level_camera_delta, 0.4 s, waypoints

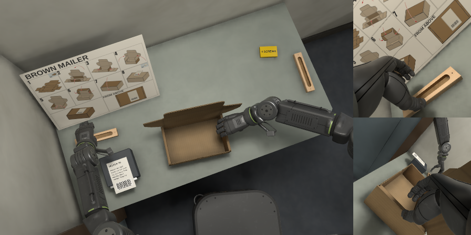R 190 1237 181, -19 98 -6, -92 -20 -34, 27, tips 13 20 104, 17 59 105, 4 59 105, -10 59 102, -23 61 92. L -301 1273 172, -1 100 3, 28 3 -96, 50, tips 13 -8 104, 17 -71 105, 4 -70 105, -11 -71 102, -23 -73 92. Base. Camera 2092, 1 98 19, 100 -1 0

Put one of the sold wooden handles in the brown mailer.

R500500500500500500501t500500500i500500499m500500500r500500500l501501500 L498550502500501500501t500500500i500500500m500500500r500499499l500500500 B500500500
